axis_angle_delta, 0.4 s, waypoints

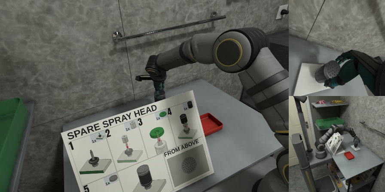R 633 39 130, 0 1 -100, 78 -62 -1, 63, tips 13 1 105, 18 77 106, 3 77 106. Base. Camera 9 337 575, 79 -27 -55, -39 -91 -10

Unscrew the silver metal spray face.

position: 0.1 0.2 0.0; rotation: -0.03 0.00 -1.00 32.1; gripper: 6.4; thumb: 0.0 0.0 0.0; index: 0.0 0.0 0.0; middle: 0.0 0.0 0.0
base: 0.0 0.0 0.0
